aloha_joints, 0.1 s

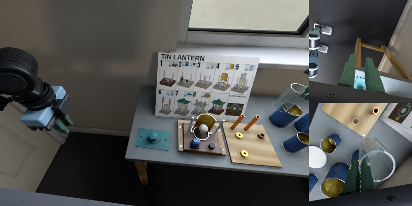R joints 121 57 -89 70 -90 93 -124, 583 -475 234, 1 0 -100, 68 73 1, 4. L joints 138 69 -112 130 92 -83 -26, 390 304 206, 0 1 -100, 100 7 1, 17. Torso joints 384. Base. Head 6 50. Camera 199 9 582, 64 7 -76, 11 -99 0
[2.405, 1.196, -1.951, 2.270, 1.612, -1.444, -0.449, 0.15, 2.113, 0.991, -1.550, 1.214, -1.571, 1.622, -2.170, 0.03, 0.384, 0.000, 0.000, 0.000, 0.107, 0.871]

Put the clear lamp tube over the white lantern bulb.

[2.405, 1.197, -1.951, 2.270, 1.612, -1.444, -0.449, 0.15, 2.114, 0.992, -1.550, 1.215, -1.570, 1.622, -2.169, 0.00, 0.384, -0.001, 0.011, 0.000, 0.107, 0.871]
